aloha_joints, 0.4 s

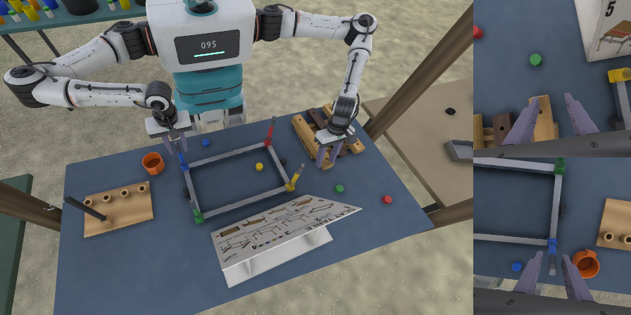R joints 102 48 -100 129 96 -85 77, 339 -170 170, 0 -1 -100, 4 -100 1, 38. L joints 98 71 -115 106 78 -62 44, 476 385 79, 24 2 -97, 10 -100 0, 52. Torso joints 388. Base. Camera 806 -91 854, -48 15 -86, 25 97 3
[1.712, 1.233, -2.008, 1.850, 1.357, -1.088, 0.776, 0.41, 1.781, 0.842, -1.738, 2.250, 1.676, -1.482, 1.349, 0.30, 0.388, 0.000, 0.000, 0.000]

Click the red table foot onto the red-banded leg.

[1.667, 1.222, -1.973, 1.621, 1.358, -0.946, 0.656, 0.41, 1.901, 0.849, -1.668, 2.221, 1.838, -1.566, 1.318, 0.30, 0.387, 0.000, 0.000, 0.000]
